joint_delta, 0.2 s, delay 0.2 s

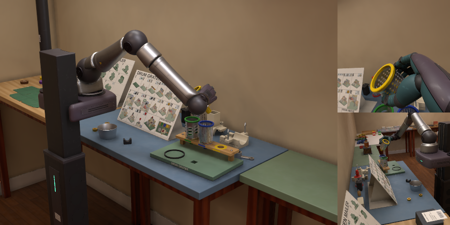R joints 87 62 15 70 62 95 -84, 348 -411 1172, 41 78 -48, 86 -15 49, 56, tips 15 7 125, 21 78 125, 4 79 125, -12 78 122, -28 89 109. Torso joints 849. Base. Camera -1103 -1706 1759, 66 68 -32, 72 -70 0

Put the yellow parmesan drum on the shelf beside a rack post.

R503557495407587432677485t500530495i500484497m500490498r500497499l500500500
